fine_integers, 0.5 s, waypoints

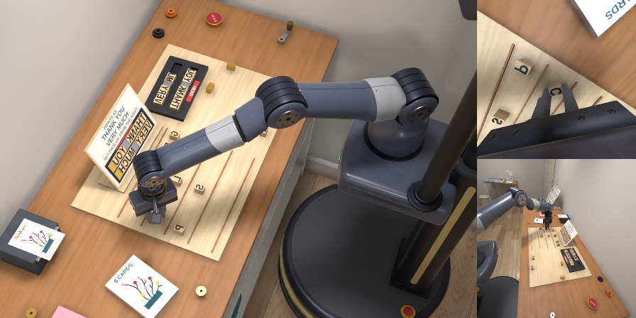R 567 425 31, 0 0 -100, 66 75 0, 24. Base. Camera 114 1168 1617, 17 -52 -84, -93 -37 4
56705,42471,3128,-11136,-29367,-50,2434,0,0,0

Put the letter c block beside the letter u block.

57201,41066,7351,-11391,-29271,-44,1535,-2,-6,-3
